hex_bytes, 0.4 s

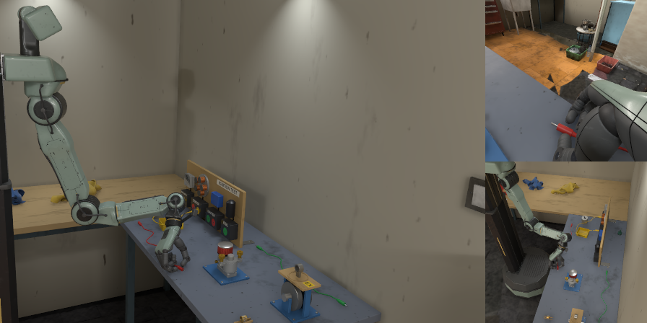R -180 830 1588, 46 87 -19, -62 16 -77, 10, tips 22 35 128, 24 77 130, 8 53 90, -13 49 80. Base. Camera 830, 2 24 97, 100 -7 0

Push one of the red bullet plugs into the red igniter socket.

7FA8037FA7F98037FBF858078418027FF7B1800800800800800800800800800800
